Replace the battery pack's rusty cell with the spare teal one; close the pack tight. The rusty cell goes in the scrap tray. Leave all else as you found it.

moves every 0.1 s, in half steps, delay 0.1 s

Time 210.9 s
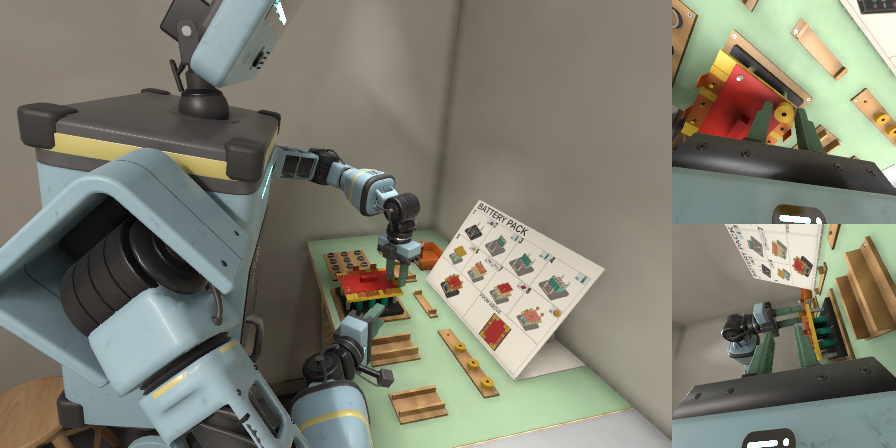C524 R522624414555500583499600501028e497607292 L541636461501600499569499428033e488569517

L500500500500392500500e498506499
L500500500500398500500
L500500500500430500500
L500500500500468500483
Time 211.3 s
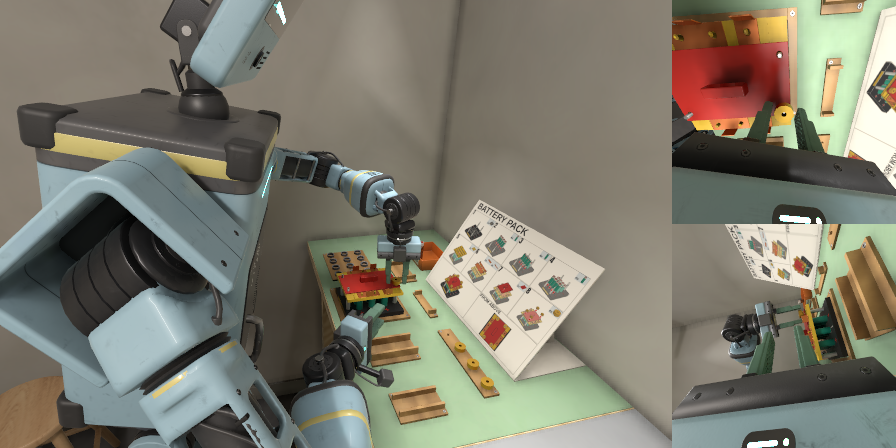C524 R522624414555500583499600501028e497607292 L541636461501600500600499500033e488571517

L500500500500494500500
L500500500500512500500
L500500500500550500500
L500500500500588500500
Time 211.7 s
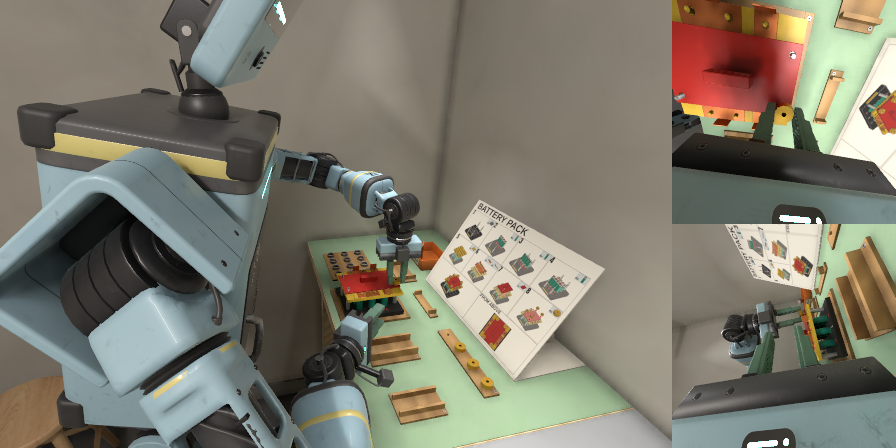C524 R522624414555500583499600501028e497607292 L541636461501600500599499510025e488571517

L500500500500606500500
L500500500500610500500e506484501
L500500500500610500500
L500500500500608500500
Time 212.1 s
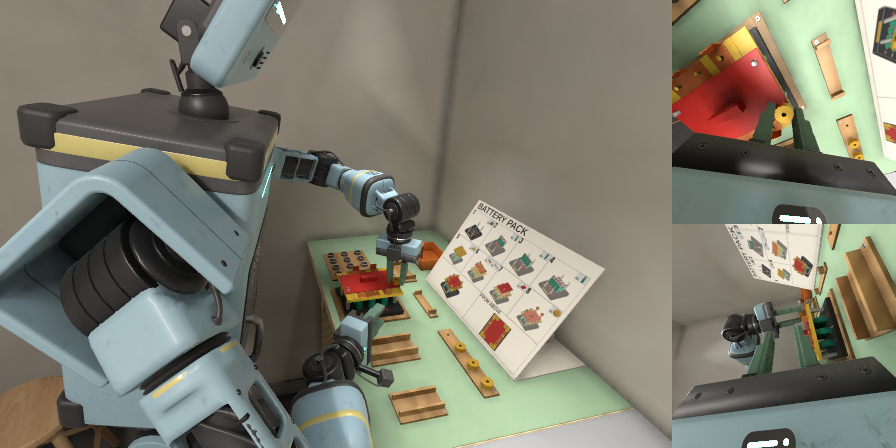C524 R522624414555500583499600501028e497607292 L541636461501600499581499441025e488569517

L500500500500608500500
L500500500500608500500
L500500500500608500500
L500500500500610500500e506486501
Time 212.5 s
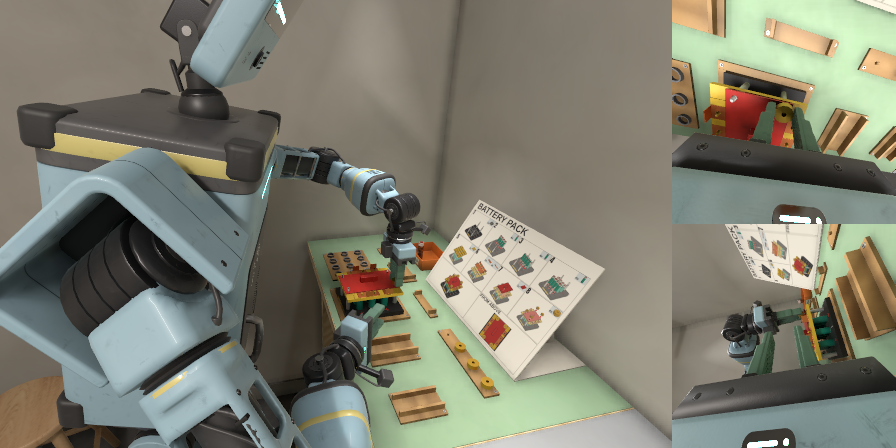C524 R522624414555500583499600501028e497607292 L541636461501600499512499401025e489567517

L500500500500610500500
L500500500500608500500
L500500500500608500500
L500500500500610500500
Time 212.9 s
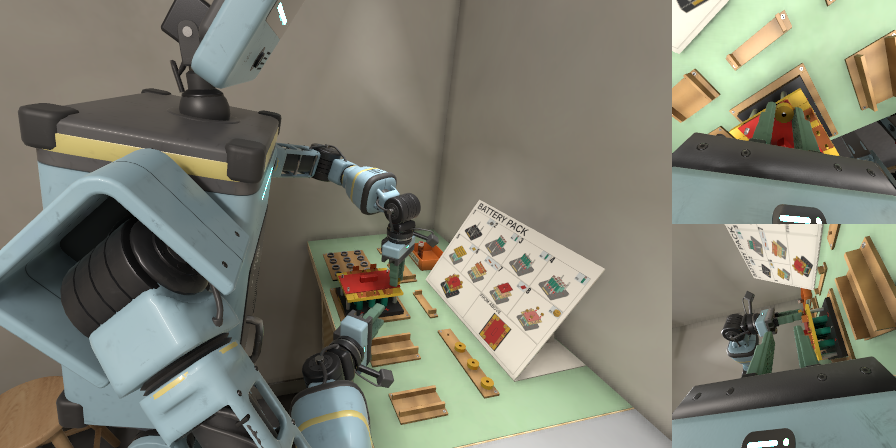C524 R522624414555500583499600501028e497607292 L541636461500600500436500423025e490565517

L500500500500608500500e504486500
L500500500500608500500
L500500500500608500500
L500500500500610500500
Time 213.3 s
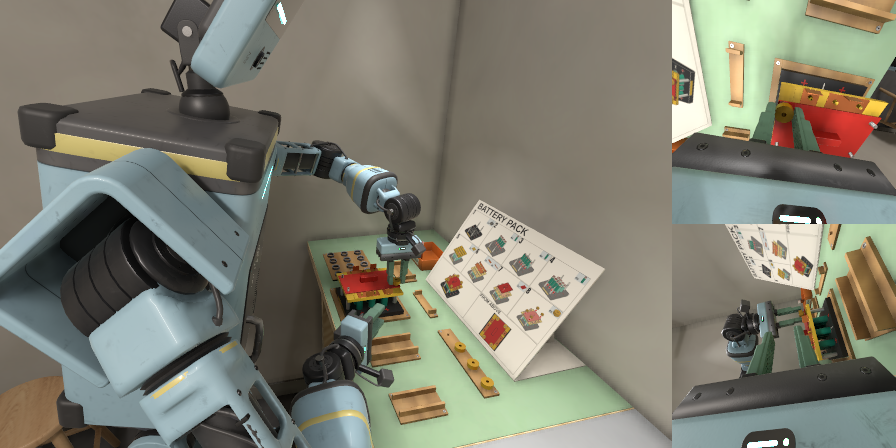C524 R522624414555500583499600501028e497607292 L541636461500600500400500494025e491563517

L500500500500610500500
L500500500500608500500e503488499
L500500500500608500500
L500500500500610500500
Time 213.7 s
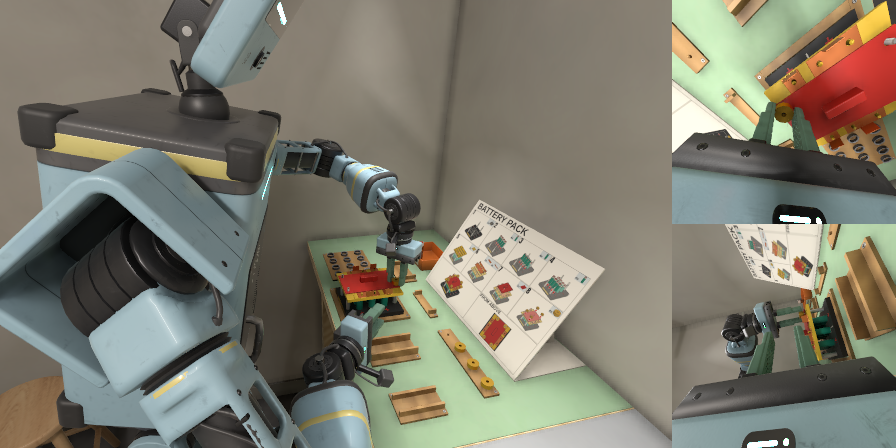C524 R522624414555500583499600501028e497607292 L541636461501600500428500569025e491561517

L500500500500610500500
L500500500500608500500
L500500500500608500500e504488500
L500500500500600500500
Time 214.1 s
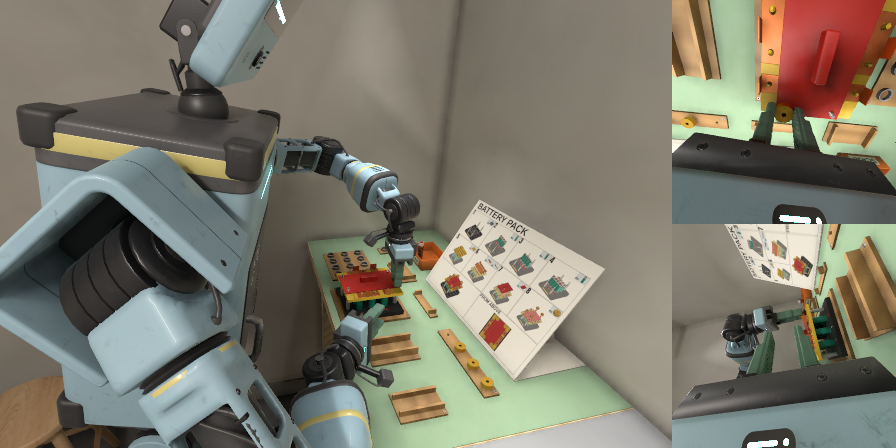C524 R522624414555500583499600501028e497607292 L541636461501600500502500600025e492560517

L500500500500564500500
hold
L500500500500504500500
hold
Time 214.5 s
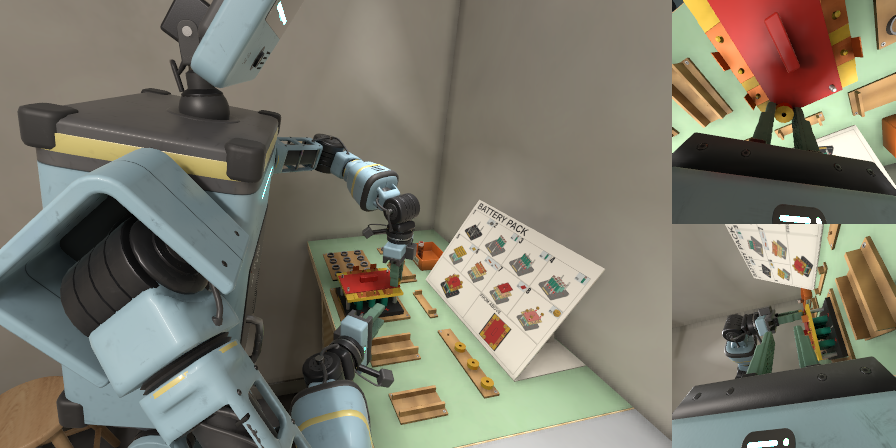C524 R522624414555500583499600501028e497607292 L541636461501600500548500588025e492559517

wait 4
L501502498
hold
hold
L500502500500454500510
L500502500500408500508
L500502500500392500500
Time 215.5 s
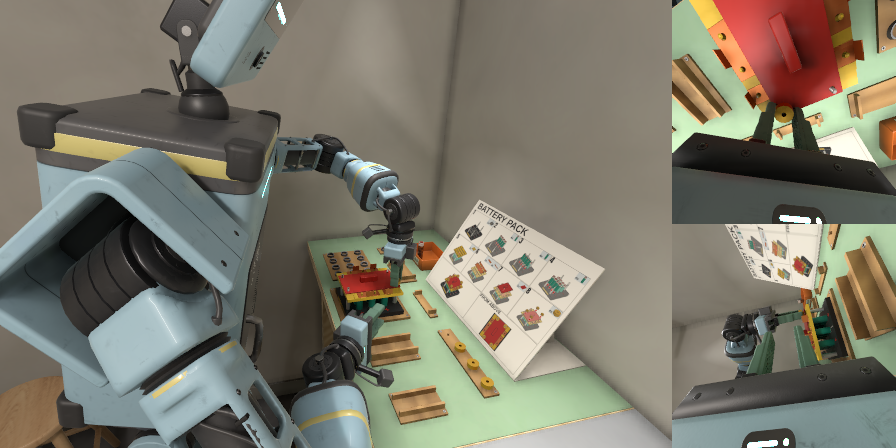C524 R522624414555500583499600501028e497607292 L541636461501600500537500593025e492559517

L502500501500392500500e500504500
L500500500500392500500
L501498498500392500500
L500500500500392500500
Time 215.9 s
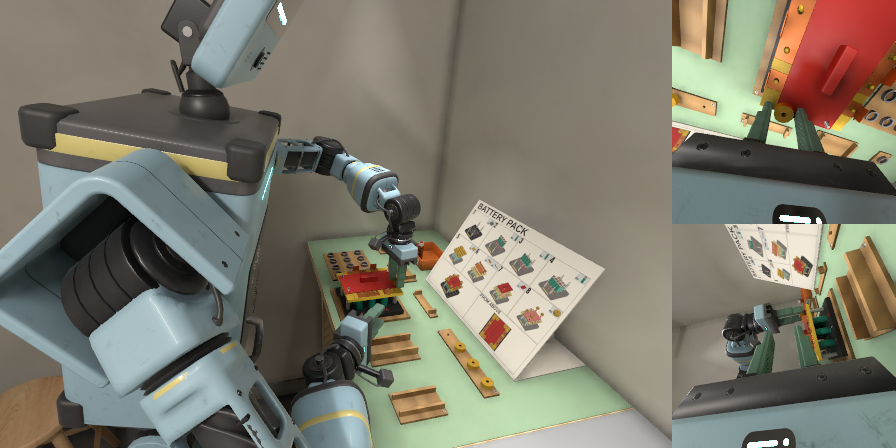C524 R522624414555500583499600501028e497607292 L542636461501600500458500591033e492561517

L500500500500392500500
L498500499500390500500e497504501
L500500500500392500500
L500500500500392500500
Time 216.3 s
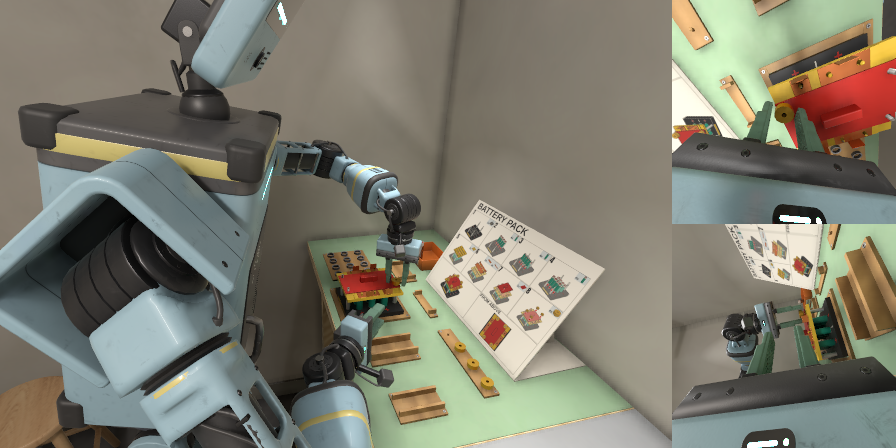C524 R522624414555500583499600501028e497607292 L541636461500600500405500531033e491563517

L500500500500392500500
L500500500501392498500
L500502500501392498500e497504501
L500500500500392500500
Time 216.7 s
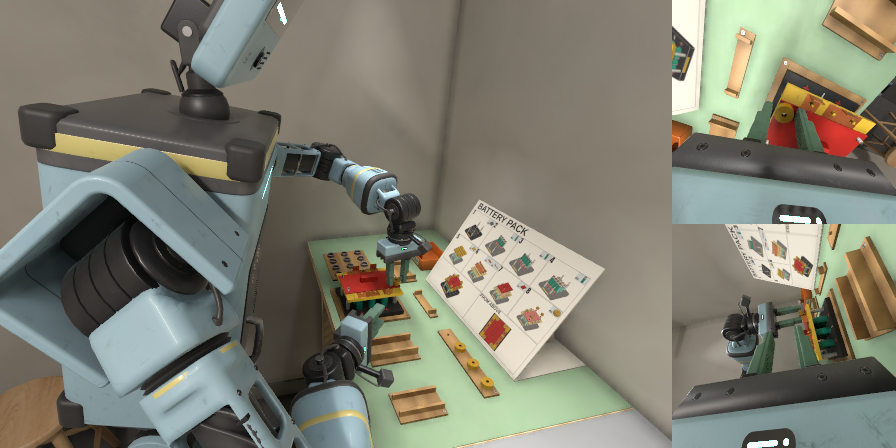C524 R522624414555500583499600501028e497607292 L542636461500600500412500452033e490565517

L500498500500392500500
L500500500500392500500
L500502500500390500500
L500500500500390500500
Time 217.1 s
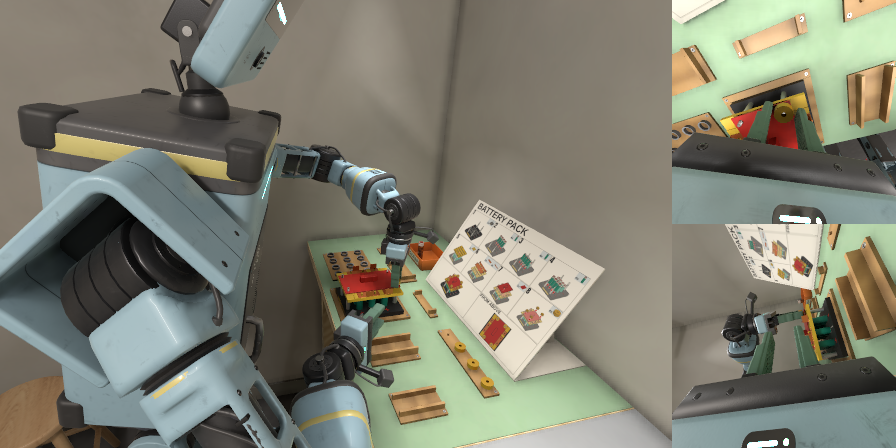C524 R522624414555500583499600501028e497607292 L541636461501600500475500403033e490566517

L500500500500392500500e497504501
L500500500500392500500
L500500500500392500500
L500500500500392500500
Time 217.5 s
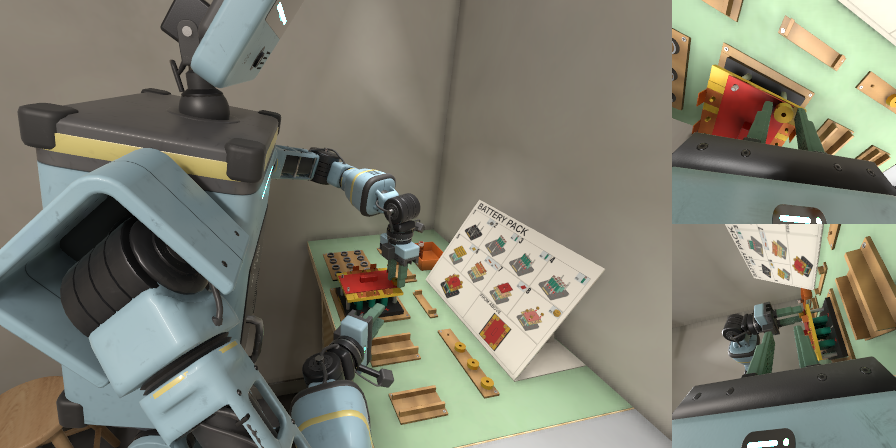C524 R522624414555500583499600501028e497607292 L542636461501600499554499416033e489568517

L500500500500392500500
L500502500500392500500
L500500500500398500500e498504499
L500500500500432500500
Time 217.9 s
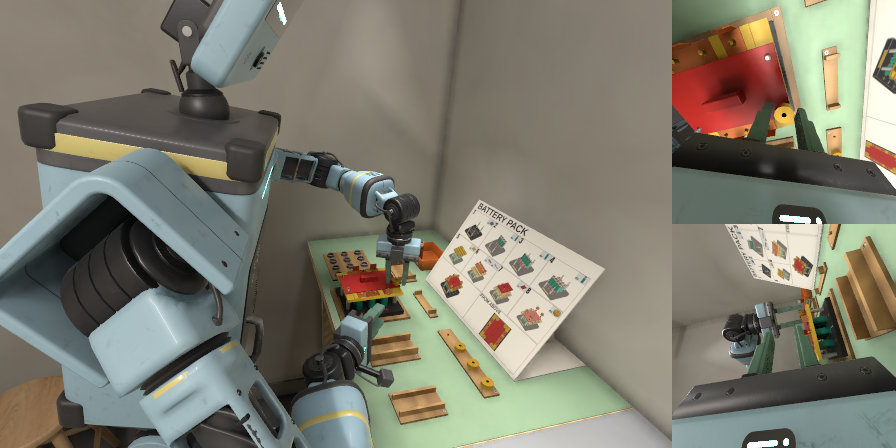C524 R522624414555500583499600501028e497607292 L542636461501600499598499481033e488571517

L500500500500468500483
L500502500500492500500
L500500500500512500500
L500498500500552500500
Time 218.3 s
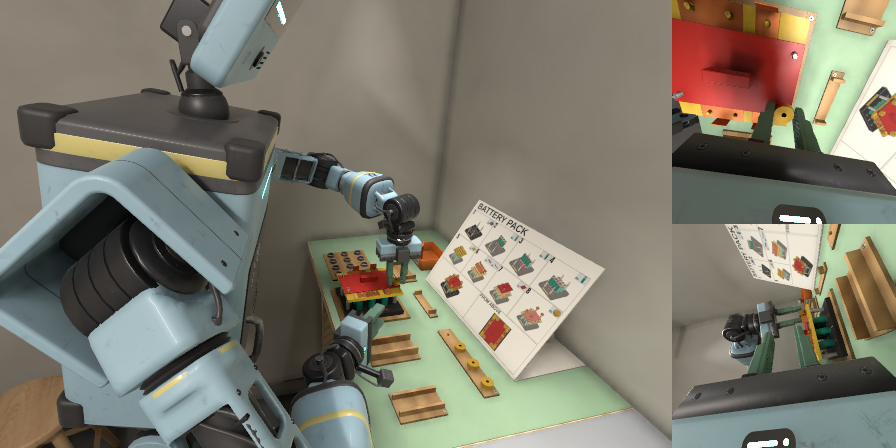C524 R522624414555500583499600501028e497607292 L541636461501600500599499514025e488571517

L500498500500590500500
L500498500500606500500
L500498500500610500500
L500498500500610500500e506484501
